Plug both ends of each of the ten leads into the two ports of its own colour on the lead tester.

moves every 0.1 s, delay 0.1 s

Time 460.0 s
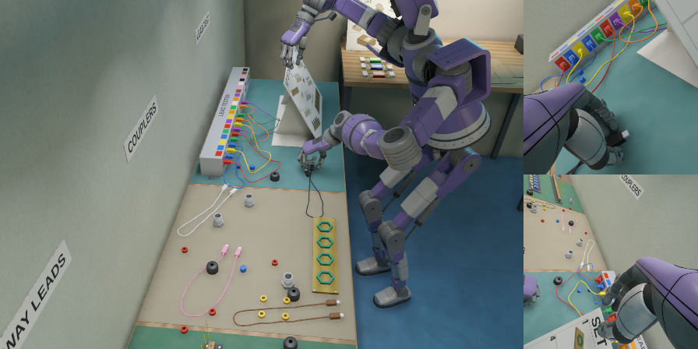C537 R526657619498600500425499434023t515527625i524566625m506566625r490540566e566625706 L543736576500600501598500481023t515472624i524434625m506434625r490460566e592668501

Lt500496500i500503500m500503500
Lt500495500i500504500m500504500
Lt500495500i500504500m500504500
Lt500496500i500504500m500505500
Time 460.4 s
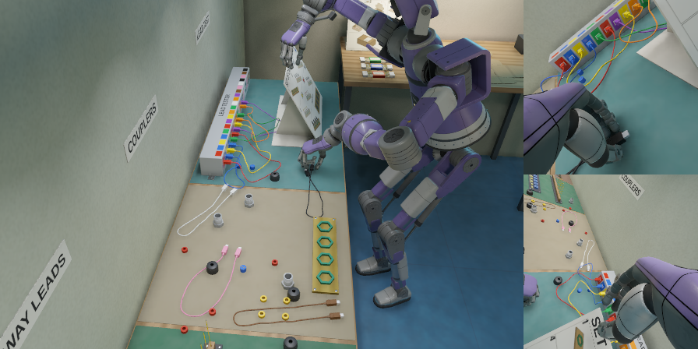C537 R526657619498600500425499434023t515527625i524566625m506566625r490540566e566625706 L543736576500600501598500481015t515468624i524437625m506438625r490460566e592668501

Lt500496500i500504500m500504500
Lt500496500i500504500m500505500
Lt500501500i500505500m501500500
Lt500496499i499501500m500502499
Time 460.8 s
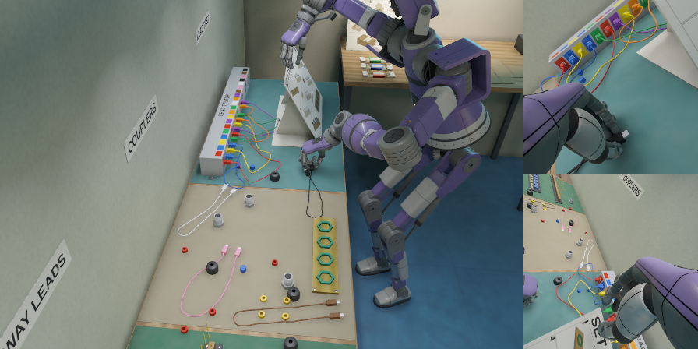C537 R526657619498600500425499434023t515527625i524566625m506566625r490540566e566625706 L543736576500600501598500481010t515466625i524441626m506441626r490460566e591668501

L500500500t501490497i499503499m500504498r500499498
Lt502484495i499504498m499507497r500500497
R501501499500498500500 L500499500i499506498
R502505495500494500500 L500497500t501486495i499507497m499508497r500500497
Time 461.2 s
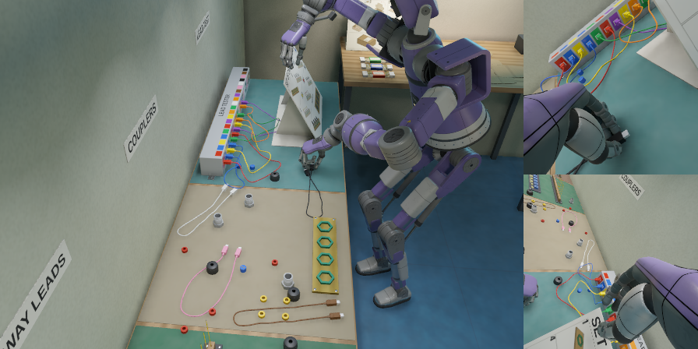C537 R527657619498600500425499433023t515527625i524566625m506566625r490540566e566625706 L543736576500600501598500481008t515464624i524441626m506441625r490460563e591668501

R503510489500487500500 L503495499500501500500r500500497
R504516480500478500500e491502491 L513494496500503501500
R506521474500472500500 L523493492500506501500r500500497
R507524471500469500500 L530490489500509501500
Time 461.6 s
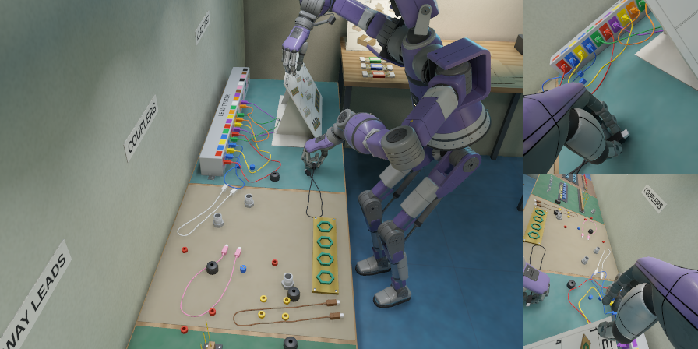C537 R528663612498600500446499416023t515527625i524566625m506566625r490540566e563626703 L548734574499600501597501477008t515465624i524441625m506442625r490460560e595666498

R508525469500467500500 L532484487500512501500
R507524469500467500500 L528474484501517501500r500499498
R507524471500467500500 L524471480500520500500
R508525470499467500500e478514470 L525479475500519500500e542468476
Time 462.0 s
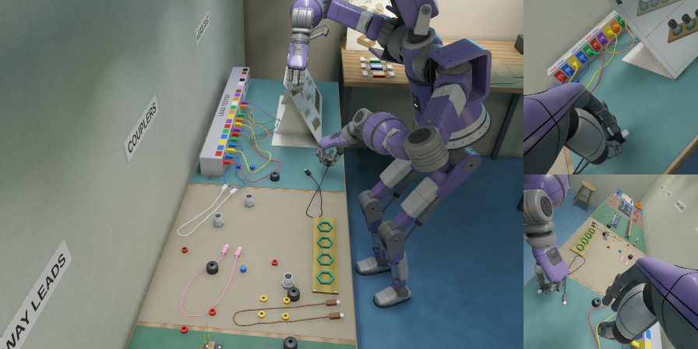C537 R531673599499600500490499401023t515527625i524566625m506566625r490540566e554632694 L560725568498600501590502457008t515465624i524441625m506442625r490459557e608658488

R508526470500466500500 L526490475500515500500r500499499
R507525470500467500500 L520497480501510499500
R507524470500467500500 L512499488500506499500
R507524470499467500500 L504500494500503500500r499499499
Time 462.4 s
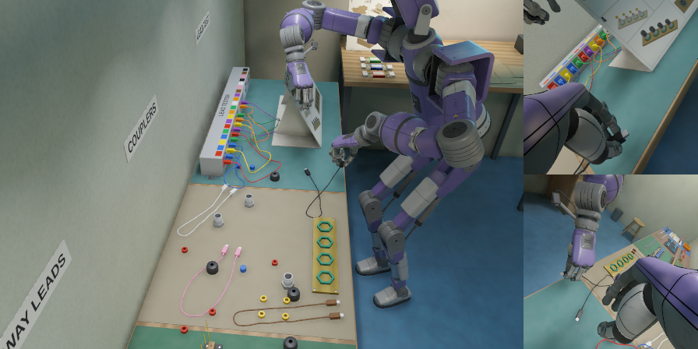C537 R535684587500600499537499407023t515527625i524566625m506566625r490540566e545639678 L568722560498600502582503443008t515465624i524441625m506442625r490458557e623651481

R507524470499467500500e486517453 L501500499
R507525472500467501500e489515450 L500500500500500499500
R507526473500467501500e493515448 L500500500
R506528476500467501500e497517448
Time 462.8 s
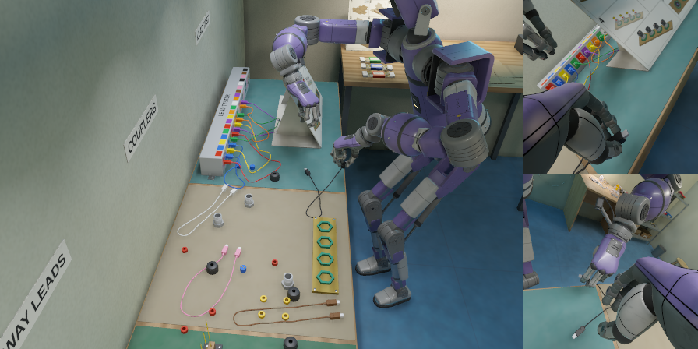C537 R537694575500600499575499434023t515527625i524566625m506566625r490540566e540646658 L568722559499600502581502442008t515465624i524441625m506442625r489457556e623651481

R505530480500467500500e501517449
R503533486500467501500e504517452
R502535490500467501500e507516454
R501537495500466501500e510516457
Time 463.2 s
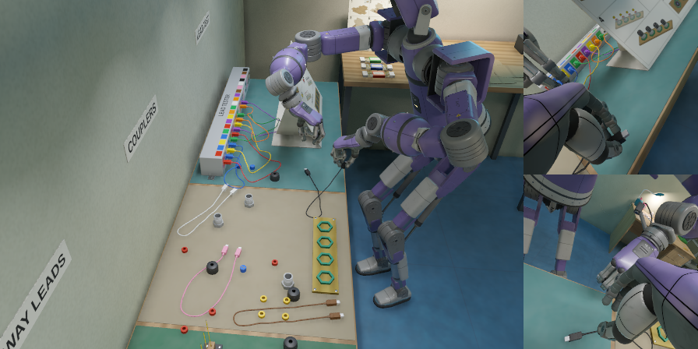C537 R539707568501600499597499475023t515527625i524566625m506566625r490540566e541653638 L568722559499600502581502442008t515465624i524441625m506442625r489457556e623651481

R500538498500469500500e512516462
R500540500500473500500e513517467
R500539500500479501500
R500528500500488501500
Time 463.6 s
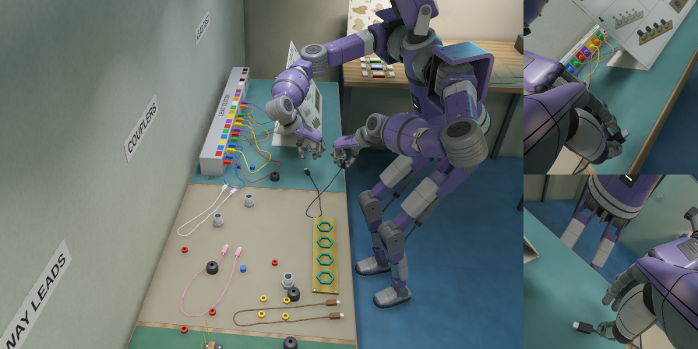C537 R539723568502600499599498514023t515527625i524566625m506566625r490540566e546660624 L568722559499600502581502442008t515465624i524441625m506442625r489457556e623651481

R500517500
hold
R500502500
hold
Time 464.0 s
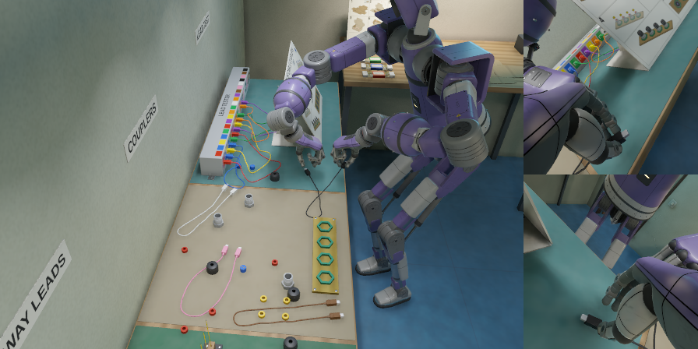C537 R539728568501600499599499517023t515527625i524566625m506566625r490540566e548663622 L568722559499600502581502442008t515465624i524441625m506442625r489457556e623651481

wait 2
R500503500500498500500e505498495 Le500496501
R500507501500496501500
R500512501500493501500
R500518501501491501500 L501502500500500500500
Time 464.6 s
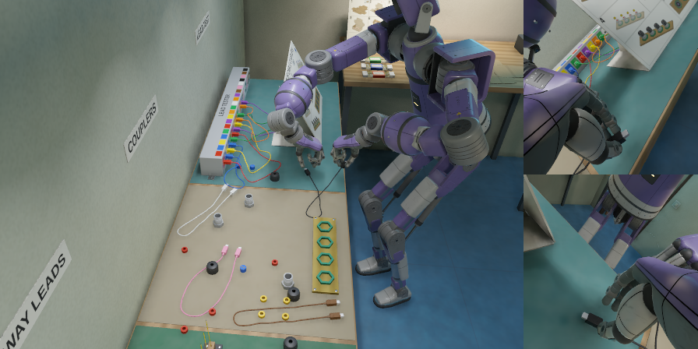C537 R539730568501600499597500522023t515527625i524566625m506566625r490540566e550663619 L568722559499600502581502442008t515465624i524441625m506442625r489457556e623650482

R500515500
R500513500500497500500 L500499500
R500509500
R500505500
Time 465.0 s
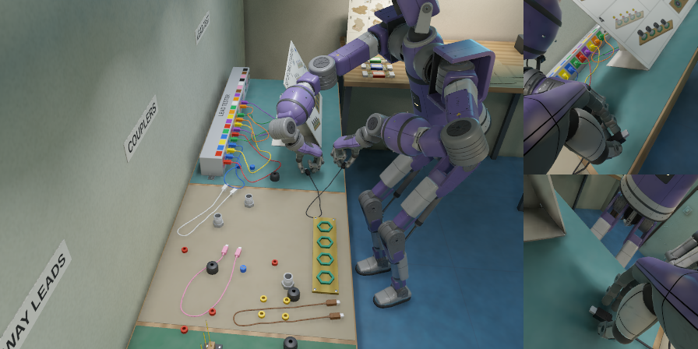C537 R539736568501600500596499528023t515527625i524566625m506566625r490540566e552666615 L568722559498600502581502442008t515465624i524441625m506442625r489457556e623650481

Lt500486496m500508496
R500501500
hold
hold
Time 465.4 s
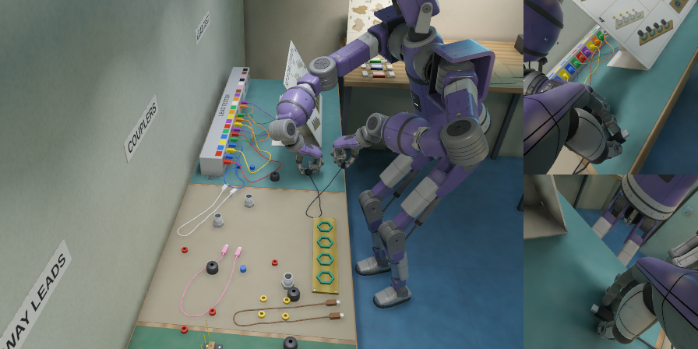C537 R539736568500600500596500528023t515527625i524566625m506566625r490540566e553666615 L568722559498600502581502442008t515465625i524441625m506442625r489457556e623650481

Rt500504500i500497500m500497500
Rt500506500i500495500m500495500
Rt500506500i500495500
Rt500506500i500495500m500495500
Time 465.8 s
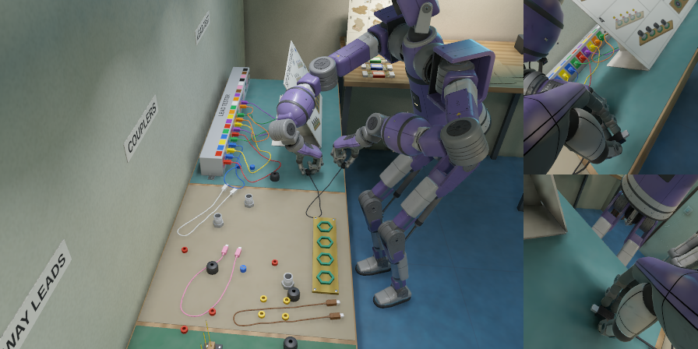C537 R539736568500600500596500528014t515532625i524561625m506562625r490540566e553666615 L568722559498600502581502442008t515465625i524441625m506442625r489457556e623650481

Rt500505500i500495500m500495500
Ri500494500m500495500
Rt501504498i499498499m500499499
Rt501510496i499496498m500497497r500500498
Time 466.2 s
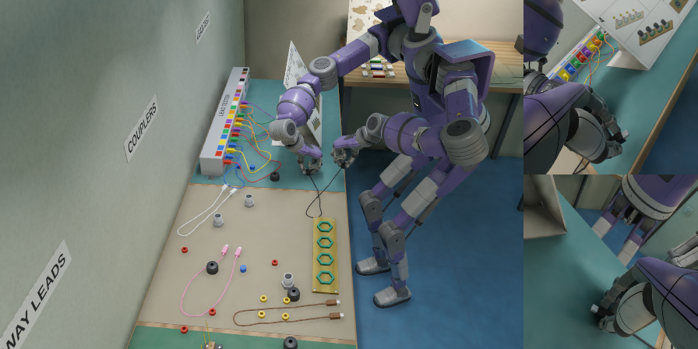C537 R539736568500600500596500528010t515534625i524558626m506559626r490540566e553666615 L568722559498600502581502442008t515465625i524441625m506442625r489457556e623650481

Rt502516494i498495497m500495496r500500497
Ri499494497m500494497
R500499500i498493498r500500497 L500499499
R500495500r500500497 L496495493500496500500
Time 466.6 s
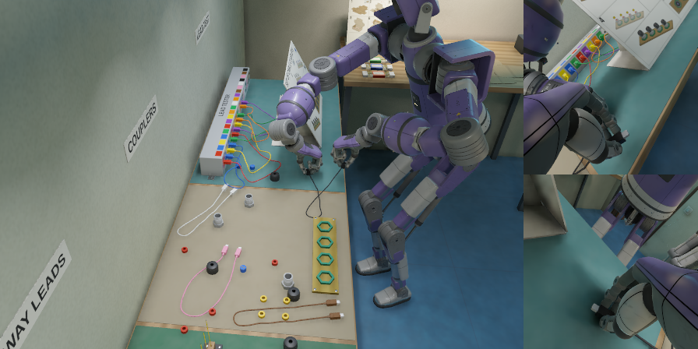C537 R539736568500600500596500528008t515536624i524559625m507559625r490540563e553666615 L568722559498600502581502442008t515465625i524441625m506442625r489457556e623650481

R500490500 L491489484500491500500
R500481500r500500497 L483480471500483500500
R500473499500502500500 L477474461500477500500
R499464497500507500500r500501497e489480512 L474469454500474500500
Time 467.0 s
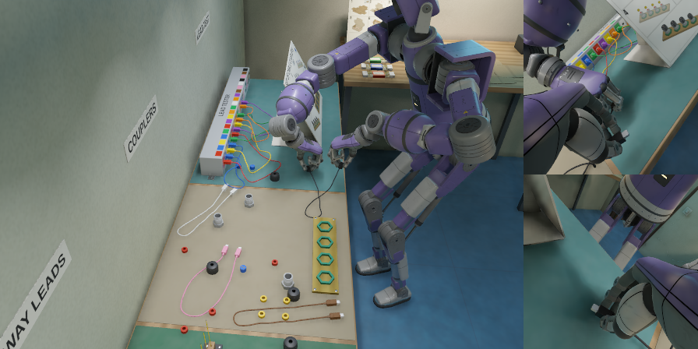C537 R539729568500600500596500527008t515536624i523559626m507559625r490540560e550663618 L562715549498600502592502460008t515465625i524441625m506442625r489457556e629647480

R499460495500513500500e489478514 L473469453500474500500
R498458491500522500500e489479517 L473468454500474500500
R498458488500529499500t501513496r500501498e490482521 L473468453499473500500
R498458487500533499500e489483522 L473469453499473500500
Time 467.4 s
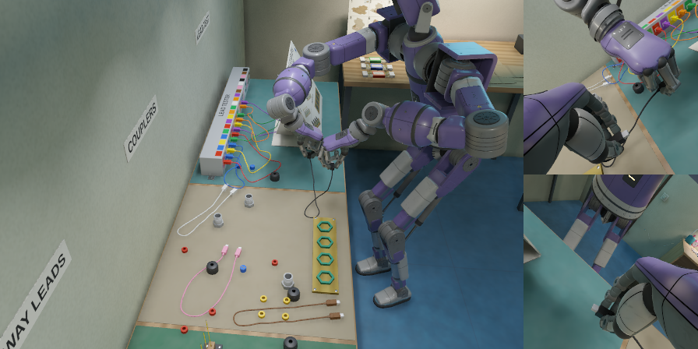C537 R538713565500600500600500499008t515536624i523559626m507559625r490541557e545654625 L551702530498600501600502497008t515465625i524441625m506442625r489457556e633642479

R497458486499534499500e490482524 L472468454499473500500
R497459487499534499500i499493497r500501499e491482525 L471466458499472500500
R496460490499533499500e493481527 L470463468499473500500
R493461498499533500500e493480533 L470463495500476500500
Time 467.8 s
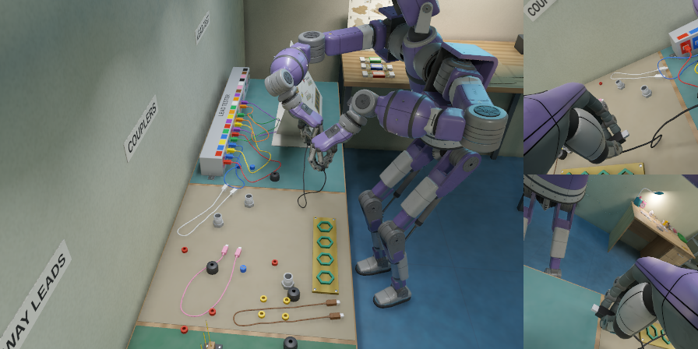C537 R537695559500600499588500453008t514536624i523559625m507559625r490543556e542646635 L539688512498600500593502536008t515465625i524441625m506442625r489457556e627638480

R488464509500533500500e494480539 L472465524499481501500
R482471526500530499500e496483549 L475470544499487500500e446477521
R477478541499526499500e499487556 L481476550499492500500e451477523
R475484550499522500500e503491559 L486482542499495500500
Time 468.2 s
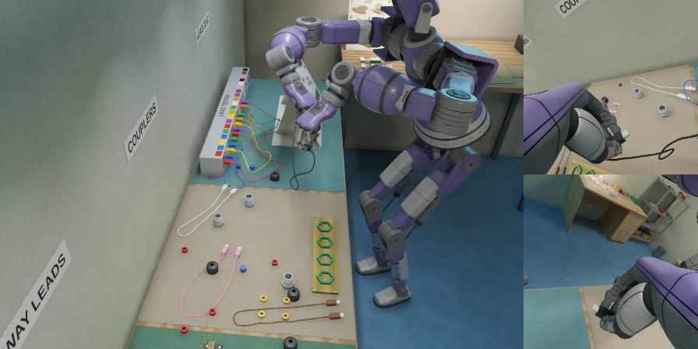C537 R530683568500600499561499421008t514536624i523559625m507559625r490543556e540639654 L529675526498600499584502554008t515465625i524441625m506442625r489457556e607629488

R475488553500519500500e507494555 L491488529499497500500t501485495i499505499
R474489553500517499500e510495550 L496494514
R473488553500517499500
R475490552501517500500
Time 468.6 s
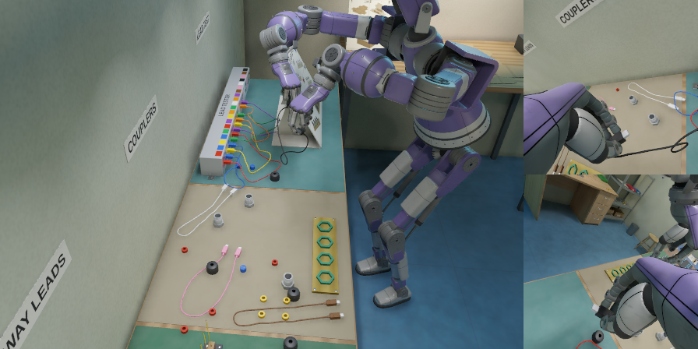C537 R520678590500600498539498408008t514536624i523559625m507559625r490543556e544637675 L527672534498600498582503556008t515465624i523441625m506442625r489457556e600626493

R474490553501517500500
R475490552500517500500e517496536
R476491550500516500500e517496532
R482492538501512500500e513497522
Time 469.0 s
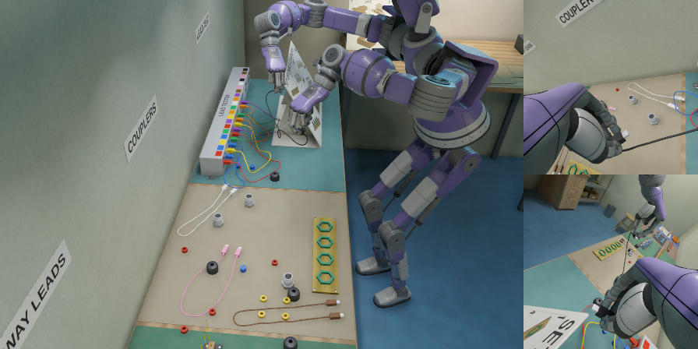C537 R510674612499600498515498401008t514536624i523559625m507559625r490543556e551636690 L527672534498600499583503556008t515465624i523441625m506442625r489457556e600626493

R487495526501508500500e508499513
R493497512500504500500e504498506
hold
hold
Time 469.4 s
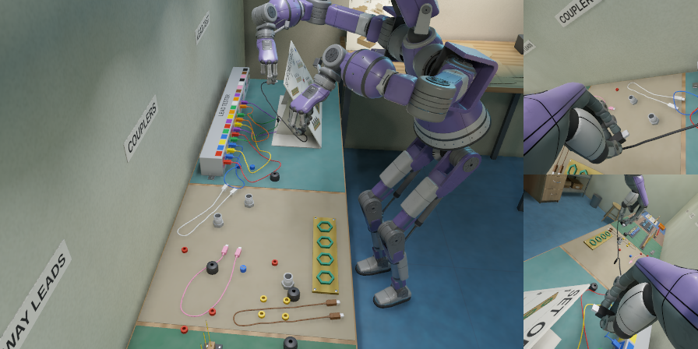C537 R506672619499600498508498400008t514536624i523559625m507559625r490543556e553635694 L527672534498600499583503556008t515465624i523441625m506442625r489457556e600626493

R500500499501500500500
hold
hold
hold
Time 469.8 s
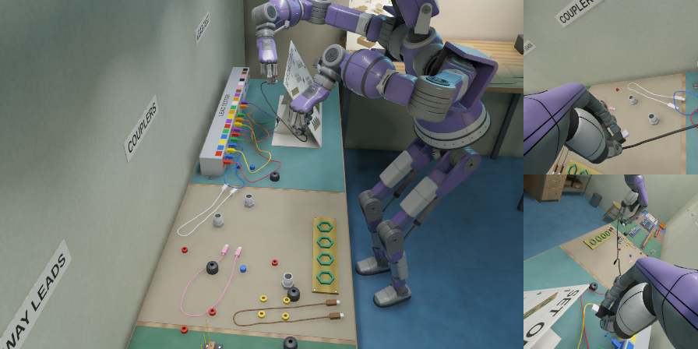C537 R506672619499600499508499400008t514536624i523559625m507559625r490543556e553635694 L527672534498600498583503556008t515465624i523441625m506442625r489457556e600626493

hold
B501499499
B503496494
B506492486
B510486477
B513481469
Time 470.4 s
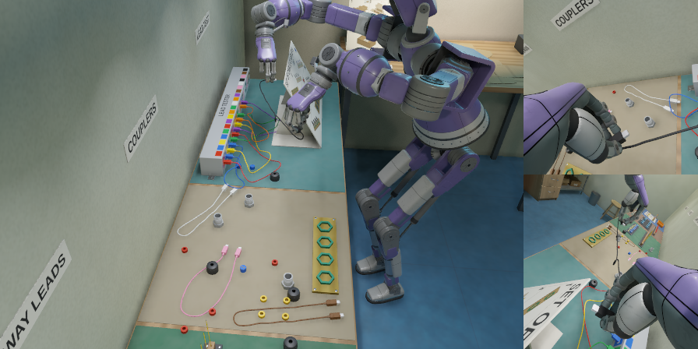C537 R504672625499600499504499400008t514536624i523559625m507559625r490543556e553635699 L522672540498600499585503553008t515465625i523441625m506442625r489457556e593626497

L498500502500500500500 B516476462
B519472454
B522468448
B524465444
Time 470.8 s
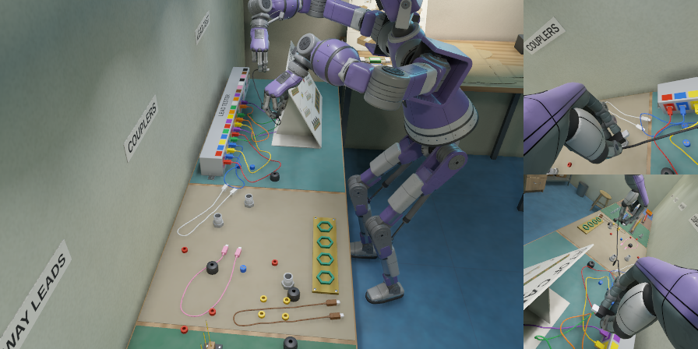C537 R498672652499600499492499400008t514536624i523559625m507559625r490543556e556635719 L504672565498600499591503542008t515465624i523441625m506442625r489457556e570626513

B525462440
B526460437
B526459434
B527459434
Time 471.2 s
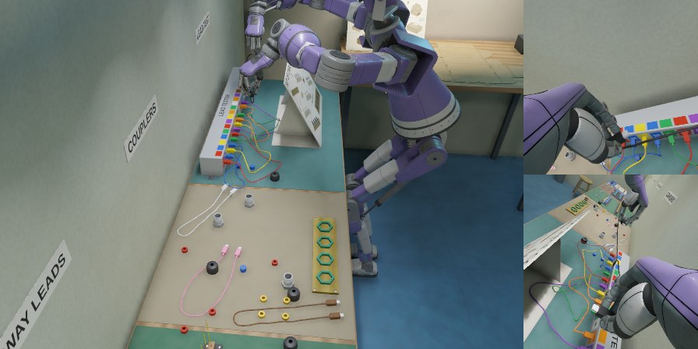C537 R494672692499600499474499403008t514536624i523559625m507559625r490543556e563635747 L485672605498600499597502526008t515465624i523441625m506442625r489457556e541626542

Rt503513496i500494498m499493497 B527459435
B526461438
B524462439
B522466445
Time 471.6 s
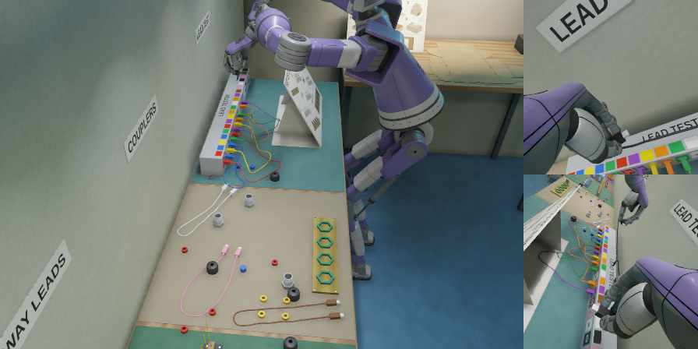C537 R498673732499600499457499410008t515536624i525559625m506559625r490543556e576635774 L473672649498600500600502508008t515465624i523441625m506442625r489457556e517626576

B520469451
Li499506498m499507497 B519473455
B516478463
B513482470
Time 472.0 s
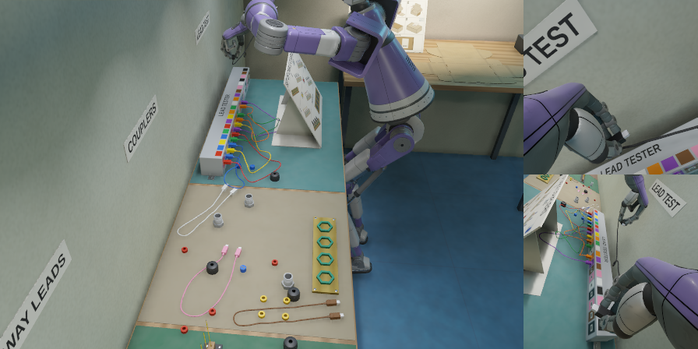C537 R505673760499600500445499416008t515536624i525559625m506559625r490543556e588635791 L470672680497600500600503494008t515465624i523441625m506442625r489457556e503626603

B509487479
B505492487
hold
hold
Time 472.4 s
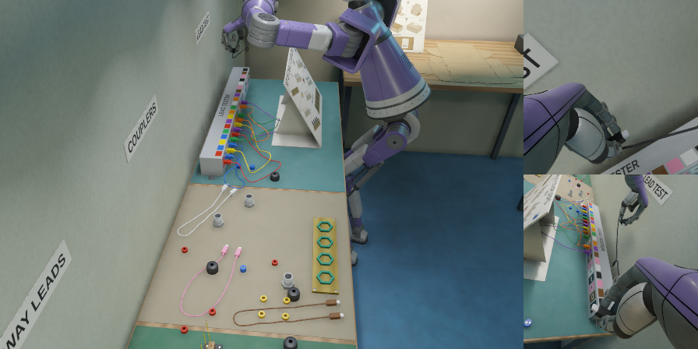C537 R509672769499600500442499419008t515536624i525559625m506559625r490543556e593635796 L470672691497600500599503490008t515465624i523441625m506442625r489457556e500626612

hold
hold
hold
R499503503500504500500 L502505504500495500500
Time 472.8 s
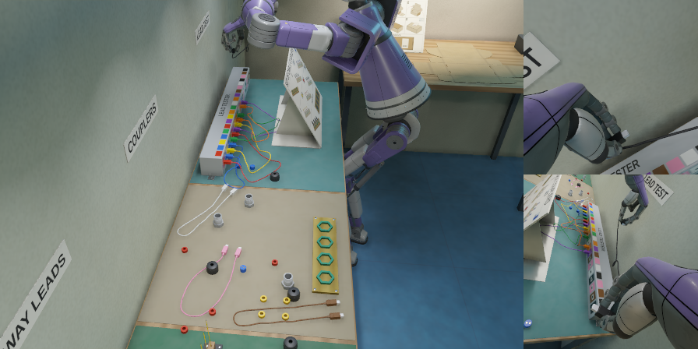C537 R509672768499600500442499419008t515536624i525559625m506559625r490543556e593635796 L470672690497600500599503490008t515465624i523441625m506442625r489457556e500626611

R497507506500510500500t502518494i498492498m499492497 L505511507500488500500t502481493i499508497m500509496
R495513511500519500500t502519493i498492497m499491496 L510519513500479500500i499509497
R493517515500526500500i498491497 L513526519500472500500t502480492
R492520517500530500500 L515530523499467500500e491502557
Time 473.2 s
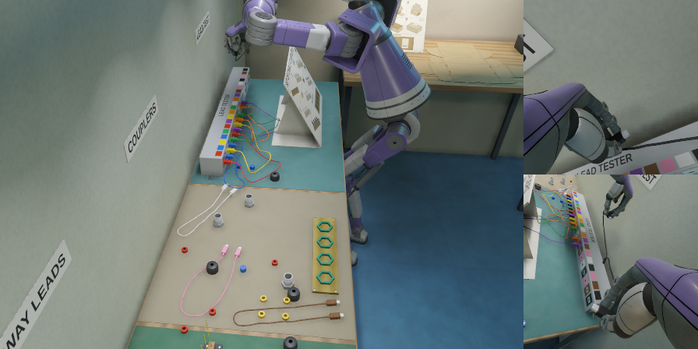C537 R507677772499600500424500435008t515536624i524559625m505559625r490543556e596636797 L474679695498600500598502517007t515464624i524441625m506442625r489457556e497628624

R492521518500531500500e506501502 L515530522499467500500e498493559
R491521518500532501500e509499502 L515531522500466500500e505487561
R491521518500532501500e506499501 L515531521500465500500e509491559
R492522518500532501500e503501501 L515531521500465500500e509501557
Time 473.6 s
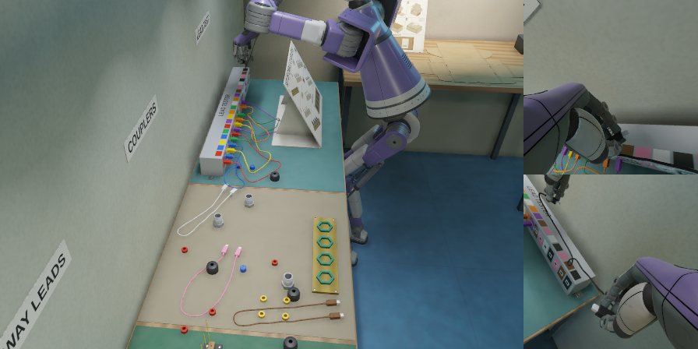C537 R503686780500600501404500473008t515536624i524559625m505559625r490543556e599637798 L480692704499600498580502560007t515464624i524441625m506441625r489457556e498625648

R491520518500532501500e499501500 L515529522500465501500
R491521517500531500500e492501498 L514530521500466500500
R491521517500532500500e488501497 L515532522500466500500
R491519517500531501500 L514532521501468500500
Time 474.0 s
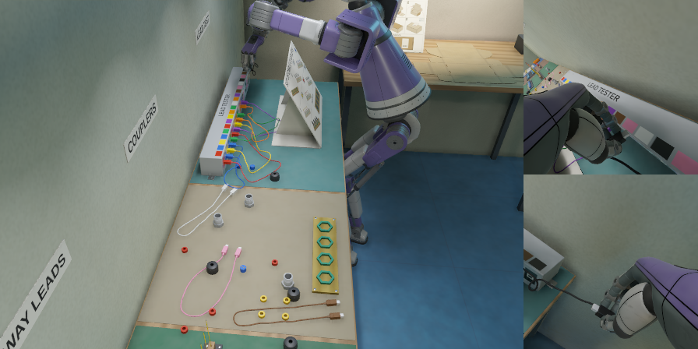C537 R499694787499600501402499518008t515536624i524559625m505559625r490543556e597637797 L486704713499600497542503591007t515464624i524441625m506441625r489457556e502633667

R493522516500530500500 L514538518500471500500
R493515513500523500500 L508534512500480500500
R495510508500515500500 L504534507500490500500
R498505504501508500500 L500531502e504528504
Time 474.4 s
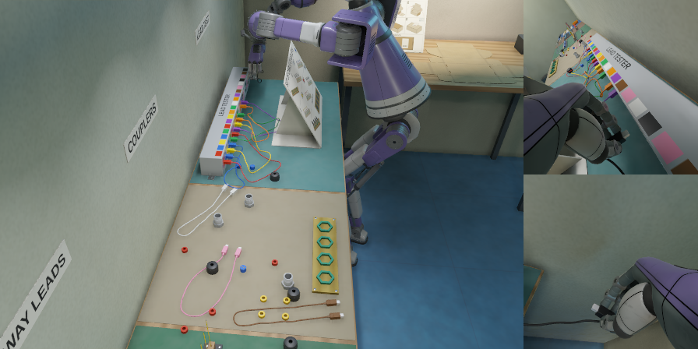C537 R497701792500600500413499549008t515536624i524559625m505559625r490543556e592639796 L490719718500600497512503599007t515464624i524441625m506441625r489457556e507647678

L499527501e503527500
L497517499e501519498
L496506500e501509499
hold
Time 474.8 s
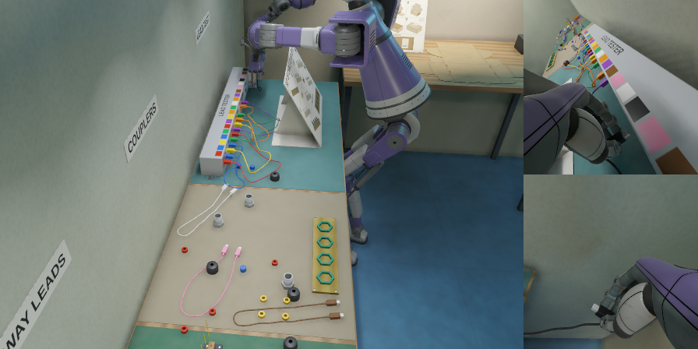C537 R497701793500600501414499551008t515536624i524559625m505559625r490543556e591640796 L489726718500600497512503599007t515464624i524441625m506441625r489457556e508655678

hold
Ri498490496
hold
hold
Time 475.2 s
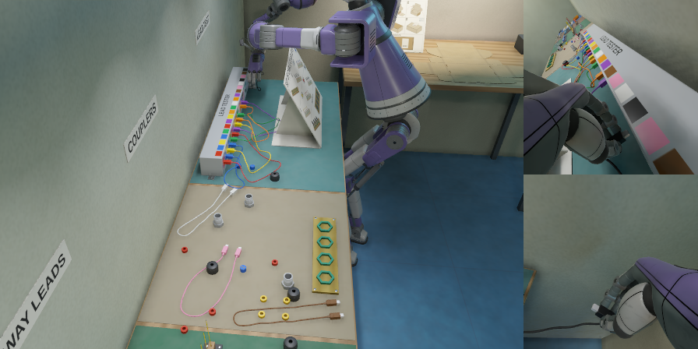C537 R497701793500600501414499551008t515536624i524559625m505559625r490543556e591640796 L489726718500600497513503599007t515464624i524441625m506441625r489457556e508655678

L500500500500499500500
L499500500
L498500500501500500500
L497500500502500500500
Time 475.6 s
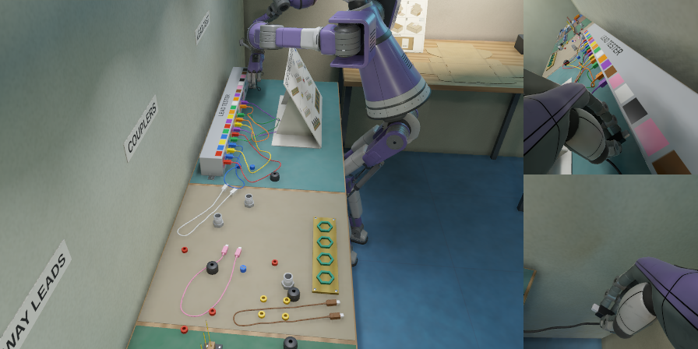C537 R497701793500600501414499551008t515536624i524559625m505559625r490543556e591640796 L488726718500600498512502599007t515464624i524441625m506441625r489457556e508656677

L495500500502499500500
L494500500502499500500
L494501500
L495501501501500503500
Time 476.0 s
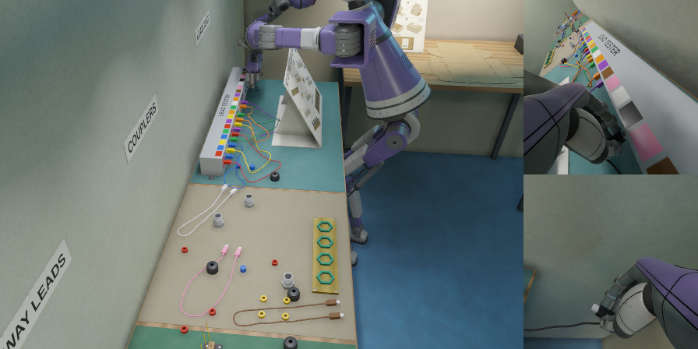C537 R497701793500600501414499551008t515536624i524559625m505559625r490543556e591640796 L486726718500600500511500599007t515464624i524441625m506441625r489457556e508655677

L496502501501500507500
L498502502501501509500e499508496
L498502501501501508500t502482493i498510496m499510495e500524492
R499500500 L496501500500500506500e502528491
